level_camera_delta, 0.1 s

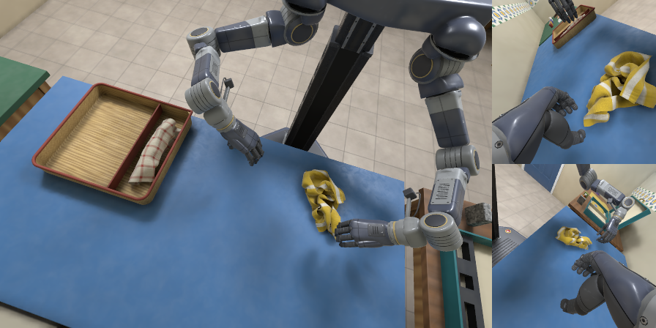R 50 650 372, 0 100 -1, 95 0 -32, 62, tips 15 8 125, 21 85 125, 4 85 125, -13 86 122, -28 88 109. L 390 725 136, 0 100 0, 99 0 -15, 42, tips 15 -18 124, 21 -75 125, 4 -75 125, -13 -76 122, -27 -78 109. Base. Camera 817, 8 89 44, 100 -9 0

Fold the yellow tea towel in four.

R500500500500500500501t500499500i500500500m500500500r500501499l500500500 L498504500500500500499t500499500i500501500m500500500r500500500l500500500 B500500500
